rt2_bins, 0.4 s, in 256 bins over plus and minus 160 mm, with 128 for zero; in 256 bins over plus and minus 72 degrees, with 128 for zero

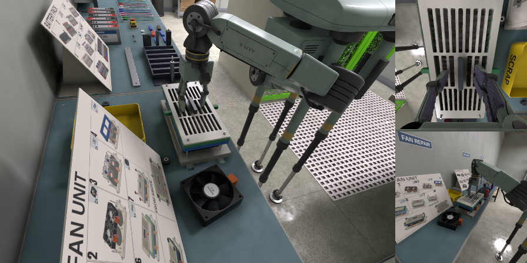R 577 119 114, 0 0 -100, 100 0 0, 56. Base. Camera 768 625 513, -29 -65 -70, -94 31 9

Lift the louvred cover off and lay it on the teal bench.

0 128 128 128 128 128 128 228 128 128 128
